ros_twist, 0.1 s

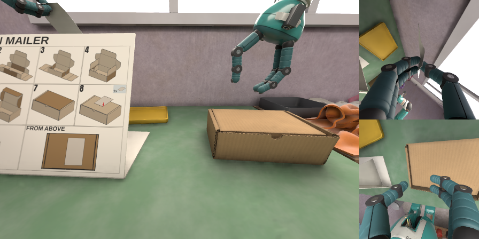R 518 -160 1016, 1 34 -94, -7 -94 -34, 44, tips 0 -31 145, 12 30 147, -12 30 147. L 675 387 1206, 66 -58 -48, 59 0 81, 0, tips 0 8 144, 12 -5 145, -12 -6 146. Base. Head 0 22. Camera 199 0 1048, 93 0 -37, 0 -100 0

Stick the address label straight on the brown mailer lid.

right_twist: {linear: {x: 0.000, y: 0.000, z: 0.000}, angular: {x: 0.00, y: 0.00, z: 0.00}}
right_gripper: {position: 0.044}
right_thumb: {thumb_x: 0.000, thumb_y: 0.000, thumb_z: 0.000}
right_index: {index_x: 0.000, index_y: 0.000, index_z: 0.000}
right_middle: {middle_x: 0.000, middle_y: 0.000, middle_z: 0.000}
left_twist: {linear: {x: 0.000, y: 0.000, z: 0.000}, angular: {x: 0.00, y: 0.00, z: 0.00}}
left_gripper: {position: 0.000}
left_thumb: {thumb_x: 0.000, thumb_y: 0.000, thumb_z: 0.000}
left_index: {index_x: 0.000, index_y: 0.000, index_z: 0.000}
left_middle: {middle_x: 0.000, middle_y: 0.000, middle_z: 0.000}
cmd_vel: {linear: {x: 0.004, y: -0.164}, angular: {z: -0.02}}
head: {pan: 0.00, tilt: 0.00}
